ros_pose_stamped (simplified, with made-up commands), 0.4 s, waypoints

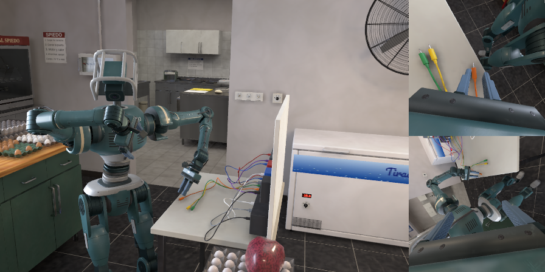R 419 -114 412, -48 61 -62, 35 -52 -78, 110. L 202 263 40, -5 -53 -85, -100 8 1, 27. Base. Camera 1606 -738 771, -75 61 -24, 63 78 2
right_pose: {position: {x: 0.4186, y: -0.1141, z: 0.4119}, orientation: {x: -0.857, y: -0.276, z: 0.151, w: 0.407}}
right_gripper: {position: 0.1100}
left_pose: {position: {x: 0.2019, y: 0.2626, z: 0.0404}, orientation: {x: 0.654, y: -0.705, z: 0.181, w: 0.207}}
left_gripper: {position: 0.0266}
base: {forward: 0.0000, left: 0.0000, turn_left: 0.000}

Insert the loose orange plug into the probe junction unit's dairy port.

right_pose: {position: {x: 0.4184, y: -0.1143, z: 0.4118}, orientation: {x: -0.857, y: -0.276, z: 0.152, w: 0.407}}
left_pose: {position: {x: 0.2045, y: 0.2646, z: 0.0301}, orientation: {x: 0.697, y: -0.663, z: 0.194, w: 0.194}}
base: {forward: 0.0001, left: 0.0001, turn_left: 0.000}
